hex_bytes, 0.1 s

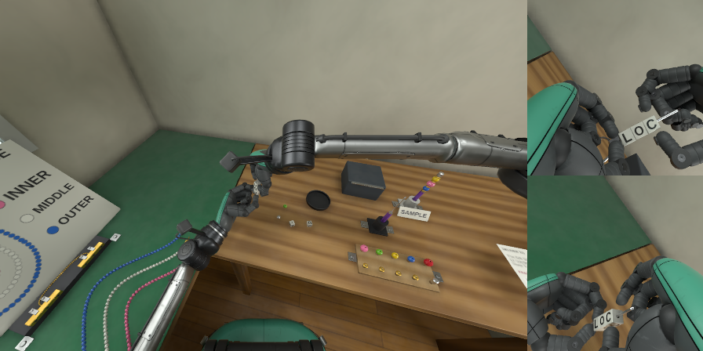R -15 355 306, -10 100 -3, -34 -1 94, 14, tips 17 26 107, 17 67 107, 6 44 74, -10 40 66, -21 39 59. L -12 390 305, 95 -19 25, 26 -1 -97, 0, tips 18 -37 106, 19 -56 109, 7 -44 67, -10 -42 60, -22 -41 54. Base. Head 0 38. Camera 1281, 0 72 69, 100 0 0

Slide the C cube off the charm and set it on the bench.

800800800800800800ED380680D8008067ED800800800800800800800800800800800800800800800800FFF800800800800800800800800800800800800800800800800800800800800
